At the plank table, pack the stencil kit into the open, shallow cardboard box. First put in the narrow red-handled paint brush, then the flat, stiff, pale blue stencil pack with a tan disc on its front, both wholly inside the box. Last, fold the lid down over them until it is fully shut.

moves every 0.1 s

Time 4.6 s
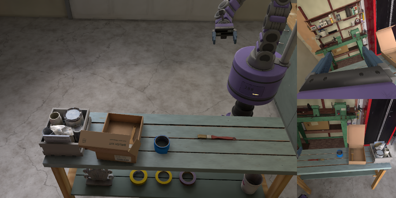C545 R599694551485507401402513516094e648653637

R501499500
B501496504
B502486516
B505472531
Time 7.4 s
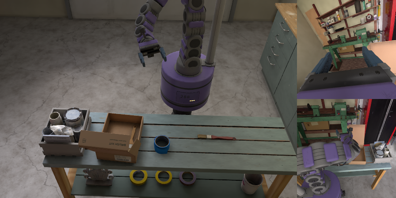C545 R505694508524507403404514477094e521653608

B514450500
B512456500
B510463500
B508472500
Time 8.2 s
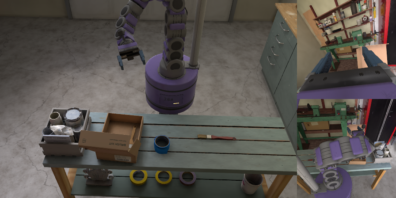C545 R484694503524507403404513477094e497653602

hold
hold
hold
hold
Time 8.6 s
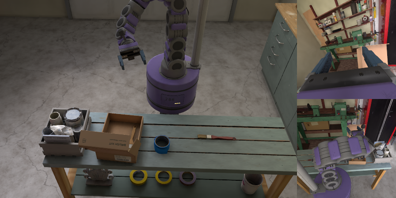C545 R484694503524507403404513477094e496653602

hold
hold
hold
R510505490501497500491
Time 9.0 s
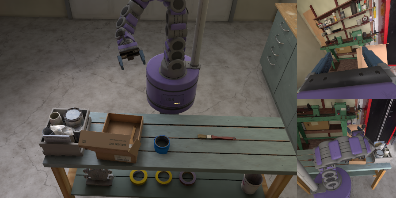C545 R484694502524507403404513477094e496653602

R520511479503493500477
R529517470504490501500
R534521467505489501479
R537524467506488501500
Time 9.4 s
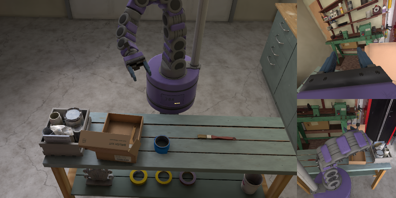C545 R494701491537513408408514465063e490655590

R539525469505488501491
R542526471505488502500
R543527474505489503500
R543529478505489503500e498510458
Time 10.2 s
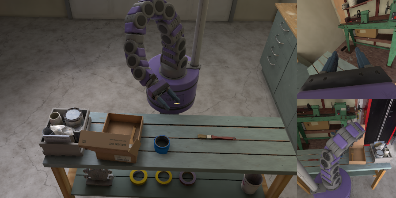C545 R533729469566529431426514435054e486665554

R546532496503489505500
R546532499502489505500
R545533501502489505500
R545534504501488506500
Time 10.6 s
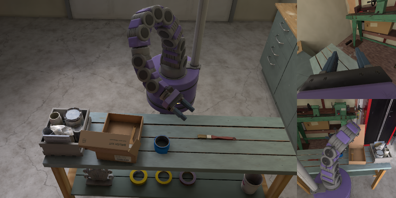C545 R553744468575536444437512423054e489673538

R545533506501488506500
R543534509501489505500e517520468
R543535512501489505500e518523469
R542534514500488506500
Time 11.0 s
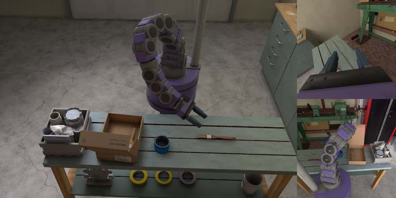C545 R572760472581542459452508413054e495683524

R541534516500488506500
R540535517500488505500
R539534519499488505500
R538535521499488505500
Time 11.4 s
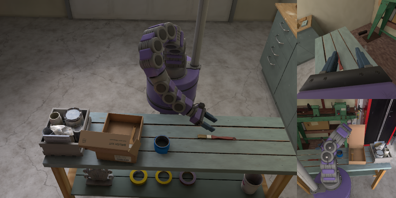C545 R589776479584548474469504405054e504695513

R537534521499489505500
R537533521499489505500
R535535522499489505500
R532535519499490504500
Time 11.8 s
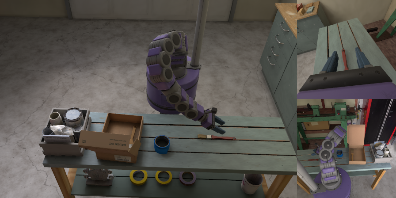C545 R605792488584554488485501401054e516708504

R527534514499493503500
R521534509499496503500
R515532505499498502500
R510527502
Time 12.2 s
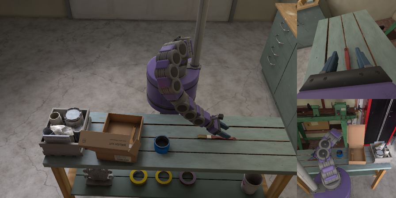C545 R614805491583556494492500400054e526722499

R506520500
R502509500500501500500
R499501501
hold
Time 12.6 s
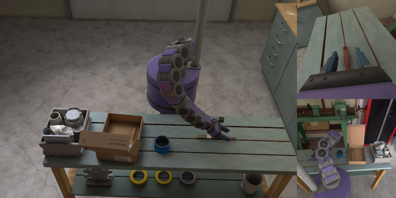C545 R616811491582556493492500400054e528727498

hold
hold
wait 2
R498497502
hold
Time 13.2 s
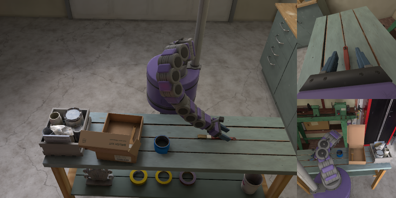C545 R616811491582556493492500400054e528727499

hold
hold
R499500501
R499502502
R499503503
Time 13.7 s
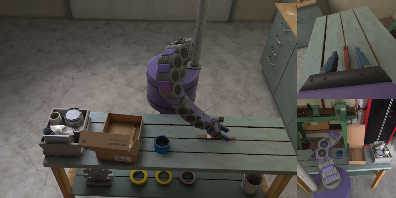C545 R615811491582556493492500400054e528727499

R498503503
R498504503e504504496
R499504502e506502495
R499503502e505501495
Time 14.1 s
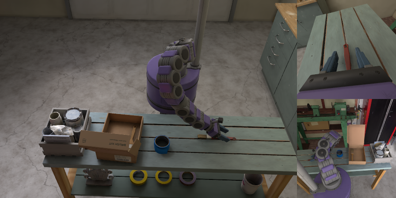C545 R615814492582556493491500400054e528729498

R499503502
R499503501
R499503500
R499504501
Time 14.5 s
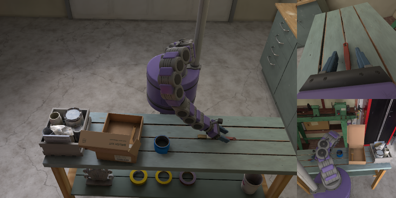C545 R615816492582556493492500400054e529731497

R499504501
R499504501
R499504502
R499505502
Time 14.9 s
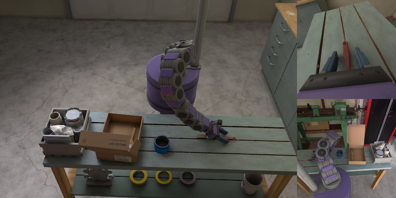C545 R615818492583556493491500400054e530732497

R499498501
hold
hold
hold
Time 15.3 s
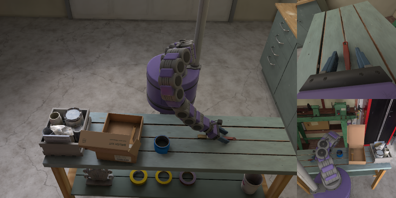C545 R615818492583556493491500400054e530732497

R499499501
hold
R499498501500500499497
hold
R499498501500500500497
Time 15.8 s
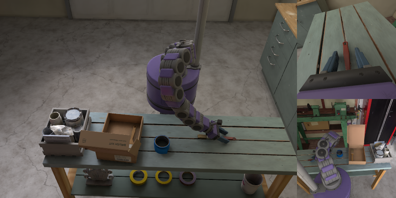C545 R615818492583555493491500400051e530732497

R499498501500500500497
hold
R499498501500500500497
hold
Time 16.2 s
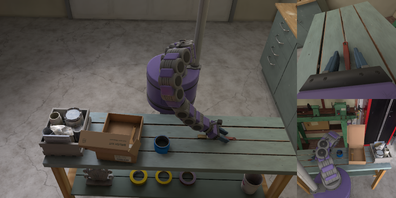C545 R615817492583556493491500400045e530732497

R499498501499500500497
hold
R499499502500500500497
hold
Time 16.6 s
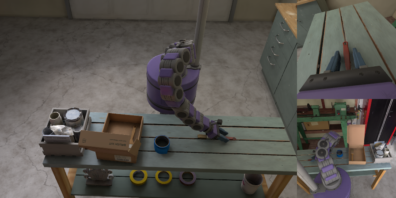C545 R615817492583556493491500400039e529732497

R499498501500500500497
hold
R499498501500500500497
hold
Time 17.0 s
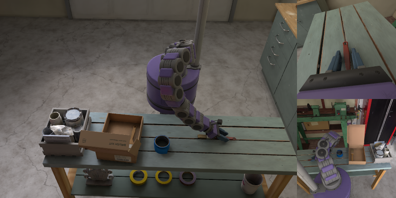C545 R615817492583556493491500400033e529732497

R499499501500500500497
hold
R499498501500500500497
R499498501
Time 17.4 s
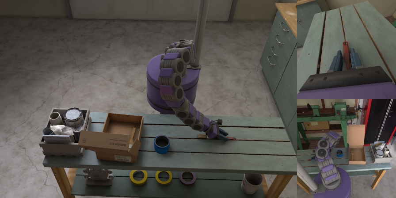C545 R615817492583556493491500400027e530732497

R499499501500500500497
hold
R500498501500500499497
hold
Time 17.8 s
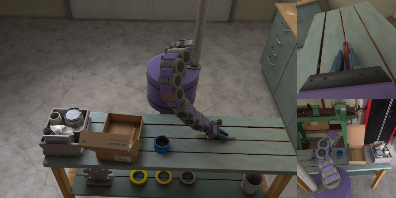C545 R615817492583555493492500400021e530732497

R499499501500500500497
hold
R499499501499500500497
hold
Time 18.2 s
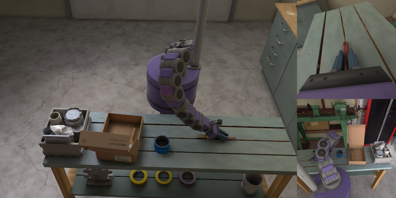C545 R615817492583556493491500400017e530732497

R499498501500500500497
R499493501
R499481501500500500497
R499468501
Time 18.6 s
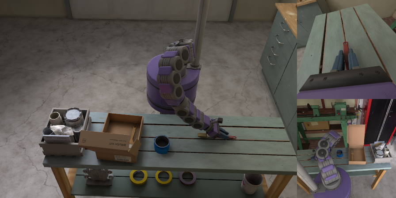C545 R615812492583556493491500400017e528730498

R499458501
R499455501
R499454500
R499458501
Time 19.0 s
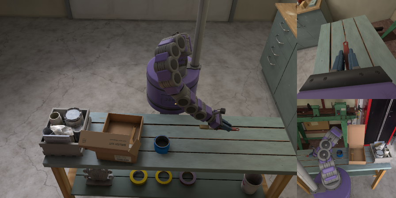C545 R615793492582556493491500400017e526713501

R499467501
R499478501
R499489500
hold
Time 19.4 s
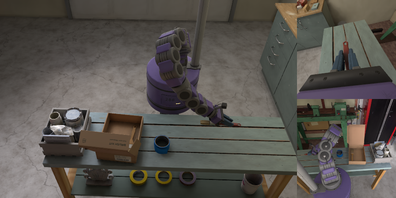C545 R615786492583556493492500400017e527702503

hold
hold
R487494494501504499500
R474489486502508498500
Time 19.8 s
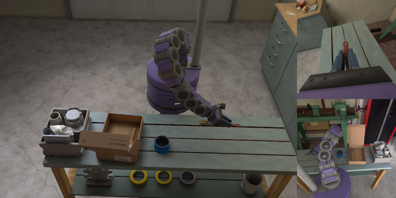C545 R611785490583555490487501401017e525702503

R462485481502511497500
R456484478502514497500
R453483477503515497500e467488516
R452483478503515497500e471484516
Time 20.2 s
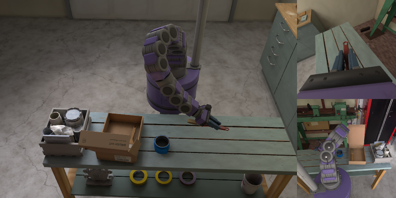C545 R592779480581552475467506406017e510698510

R452483479502515497500e470486518
R451483480502516497500e469489521
R451484482502515497500e470491522
R450484484501515497500e473490522
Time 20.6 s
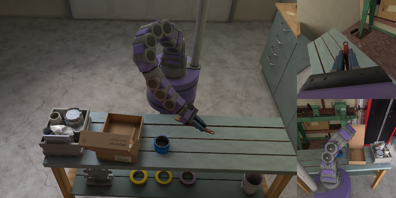C545 R570772471576550457446510417017e496693519

R448485486500516498500e473491526
R448485488500516498500
R448485491500515498500
R447486493499516499500
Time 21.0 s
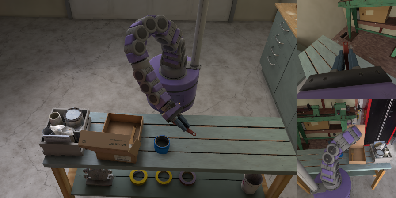C545 R550766466566548442430512430017e484689532

R446487496499516500500
R446488499499516500500
R445490500499516500500
R445492503499516501500e482505537
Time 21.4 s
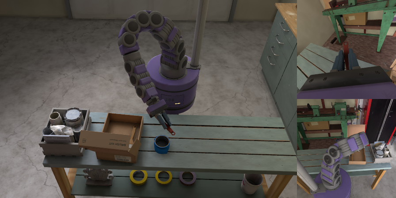C545 R522761465548546425413512452017e473690549

R445493505499517501500e483510542
R445494508499517502500e485514542
R446497510500516503500e489513539
R447501511501515503500e492503525
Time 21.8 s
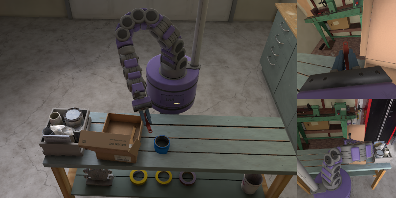C545 R497760469526546415404509475017e467695567

R448508510503515503500
R448514509505515504500
R449521508507514504500
R452526506508512503500e494495481
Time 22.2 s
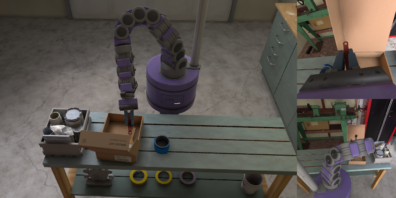C545 R475768473506554416400505496017e465689566

R455532505510511503500e493501476
R460537504511510503500e495501467
R466539502510509503500e496504462
R473542502509507502500
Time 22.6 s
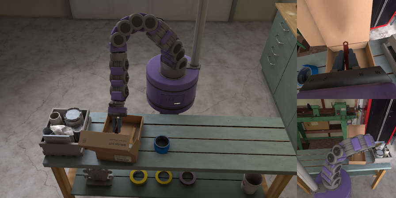C545 R457786474494566425400502510017e461693556

R485544502507505501500
R493543500504503501500
R498543500
R501539501
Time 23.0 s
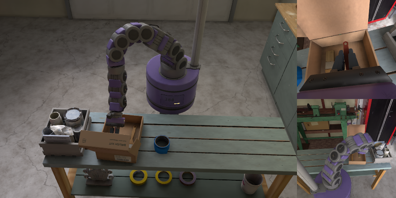C545 R453805474491569429401501513017e457704544

R503531501
R504523501
R503517500500500501500
R502512501
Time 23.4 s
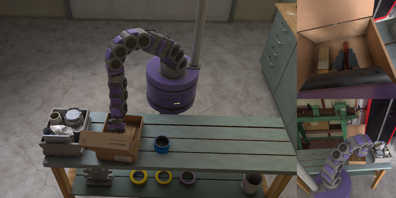C545 R454815474491569429401500513017e456714539

R502507501
hold
hold
hold
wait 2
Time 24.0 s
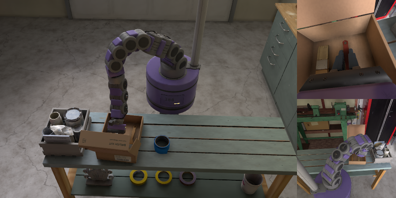C545 R454817474491569429401500513017e456716538

R503499501
hold
R503499501
hold
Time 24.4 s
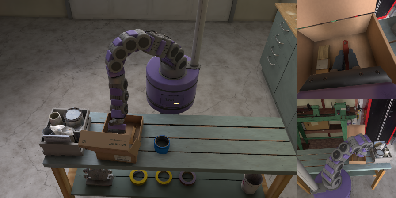C545 R454817474490569429401500513017e456716538

hold
R501498501500500500523
hold
hold
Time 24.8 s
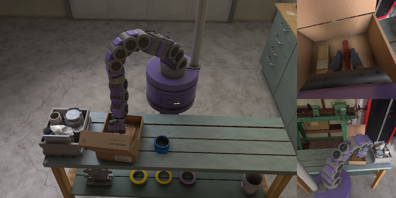C545 R454817474490569429401500513034e456716538

hold
hold
R501488501
R501473501
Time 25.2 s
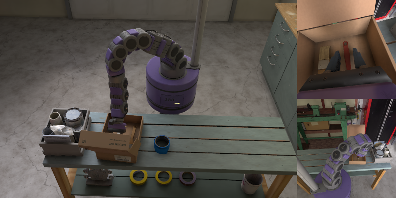C545 R454814474490569429401500513040e456714538

R501459501
R501451501
R499448502501499501500
R496447503503498502500
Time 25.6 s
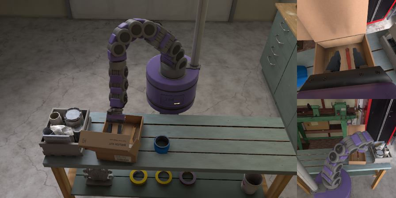C545 R454793475490570429401499513040e460697545

R489455506506496505500
R481467511509494509500
R475482513511493511500
R475493514512493512500
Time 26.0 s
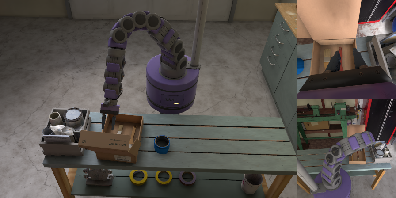C545 R445782479486578438401485502040e462686554

R474497514513493512500
R475497513513492512497
R475496513513492513497
R474495513513493513500e503490486
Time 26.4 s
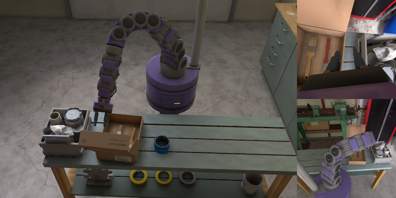C545 R434781485478585452406468486040e462684555

R475494511513492512500e503490486
R476494511513492512500e502493486
R476492510513492512500
R476492509514492512500
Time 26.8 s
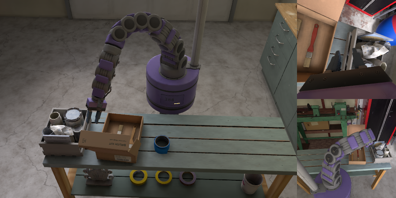C545 R423780489470589465415458467037e462682550

R478491507513492512500
R478490506513491512500
R478489504513491511500
R479489502513491511500
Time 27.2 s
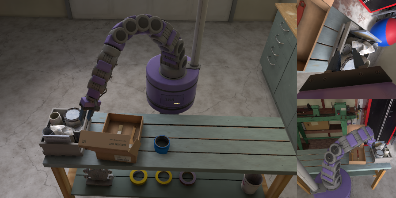C545 R413776491459588477428454448037e464680544

R482490500514491511500
R482490499514491511500
R483489496513491511500
R486488495513491510500
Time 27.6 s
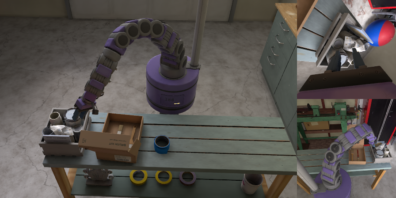C545 R405773490449585488444456430037e466679535

R488489493514491510500
R489489491514490510500
R491490488513490510500
R493491486513490509500
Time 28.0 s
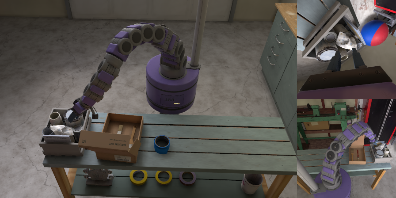C545 R400769485439579497461466414037e469680524

R496493485514490509500
R499494483514490509500
R501494481513490509500
R501495479513489509500
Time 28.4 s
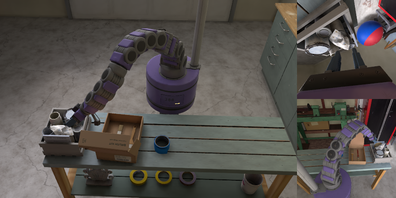C545 R399768477430571502478481404037e474684513

R502496479513490508500
R504498479513490508500
R499509483511491507500
R492520488508494505500
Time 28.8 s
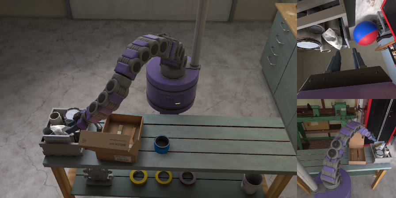C545 R399770468423563504494498400037e479691502

R488523494504497503500
R490519499
R494510502
hold
